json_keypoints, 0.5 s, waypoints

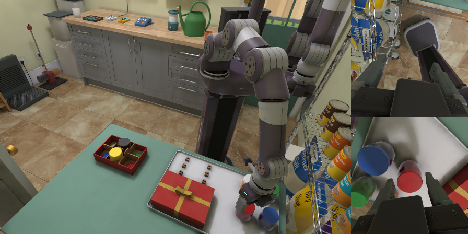R 518 -181 77, -1 -1 -100, 19 -98 0, 65. L 253 69 277, -1 0 -100, -56 -83 0, 94. Base. Camera 794 -519 738, -75 17 -64, 19 98 4
{"right": {"points": [519.3, -180.3, 196.5, 510.0, -139.0, 76.4, 526.4, -222.9, 76.7]}, "left": {"points": [253.8, 68.3, 396.9, 221.0, 21.4, 277.0, 284.9, 115.8, 276.8]}, "base": [0.0, 0.0, 0.000]}

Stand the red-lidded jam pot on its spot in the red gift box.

{"right": {"points": [517.1, -179.9, 188.5, 508.1, -138.6, 68.3, 524.4, -222.5, 68.7]}, "left": {"points": [253.3, 67.6, 397.3, 220.4, 20.9, 277.3, 284.3, 115.3, 277.2]}, "base": [0.1, 0.4, 0.001]}
